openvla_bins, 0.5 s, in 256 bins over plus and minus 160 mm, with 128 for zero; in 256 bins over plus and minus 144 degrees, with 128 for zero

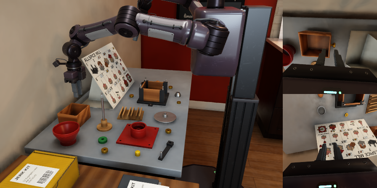R -37 -336 1403, -27 93 25, -20 20 -96, 20. L -301 -3 1096, 2 91 40, 29 -39 87, 24. Base. Camera 553, -1 -92 -40

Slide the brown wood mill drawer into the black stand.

128 128 128 128 128 128 47 128 134 130 128 128 128 56 128 128 128
